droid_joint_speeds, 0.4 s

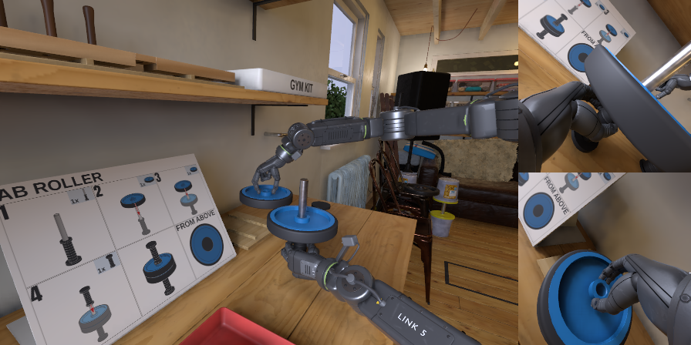R joints 76 63 -83 81 71 -47 22, 616 -391 957, 1 -1 -100, 100 5 1, 31, tips 12 17 104, 20 61 105, 6 61 106, -8 34 49, -18 33 44. L joints 21 0 -55 76 -32 -8 140, 497 -202 881, 11 -99 -9, -99 -12 7, 25, tips 13 -20 104, 21 -56 105, 5 -58 105, -9 -36 47, -18 -35 43. Torso joints 750. Base. Camera 487 410 1208, 18 -96 -23, -98 -19 2

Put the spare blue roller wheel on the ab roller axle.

[0.20, 0.35, 0.18, 0.71, 0.07, -0.42, 0.10, 0.80, 0.000, 0.000, 0.000, 0.000, 0.000, 0.000, 0.000, 0.000, 0.000, -0.002, 0.002, -0.003, 0.000, 0.003, -0.001, 0.00, 0.00, 0.00, 0.00, 0.00, 0.00, 0.00, 0.88, 0.000, 0.000, 0.000, 0.000, 0.000, 0.000, 0.000, 0.000, 0.000, 0.000, 0.000, 0.000, 0.000, 0.000, 0.000, 0.000, 0.000, 0.000, 0.000]
